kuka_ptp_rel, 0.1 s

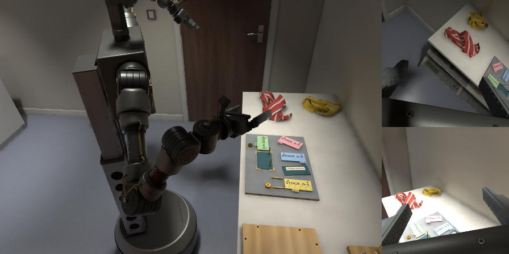R joints -11 50 60 131 -63 11 -113, 433 -450 1303, 87 49 -7, 49 -83 27, 110. L joints 6 115 26 143 -62 4 -10, 423 391 1341, 68 -9 -73, 11 -97 22, 110. Torso joints 874. Base. Camera 132 -1107 1778, 12 79 -60, 98 -20 -7

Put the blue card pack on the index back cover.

R: PTP_REL {A1 0.03, A2 0.01, A3 -0.12, A4 -0.19, A5 0.02, A6 0.01, A7 -0.16}
L: PTP_REL {A1 -0.27, A2 0.21, A3 0.09, A4 -0.04, A5 0.18, A6 -0.09, A7 0.10}
SET_base({forward 1.1, left 0.0, turn_left -0.54})
